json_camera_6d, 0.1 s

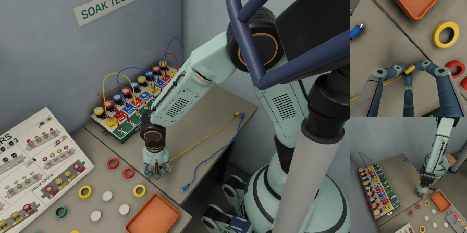R -64 192 843, -1 66 75, -91 -31 26, 25, tips 0 -16 147, 22 13 147, -19 11 148. Base. Camera 781, -3 -65 -76
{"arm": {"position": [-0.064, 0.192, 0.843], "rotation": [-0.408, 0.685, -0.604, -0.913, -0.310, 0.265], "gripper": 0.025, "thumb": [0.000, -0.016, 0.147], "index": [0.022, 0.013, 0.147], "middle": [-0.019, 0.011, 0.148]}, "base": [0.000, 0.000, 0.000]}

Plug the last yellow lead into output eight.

{"arm": {"position": [-0.064, 0.193, 0.845], "rotation": [-0.408, 0.685, -0.604, -0.913, -0.310, 0.265], "gripper": 0.018, "thumb": [0.000, -0.012, 0.147], "index": [0.022, 0.013, 0.147], "middle": [-0.011, 0.006, 0.147]}, "base": [0.000, 0.000, 0.000]}
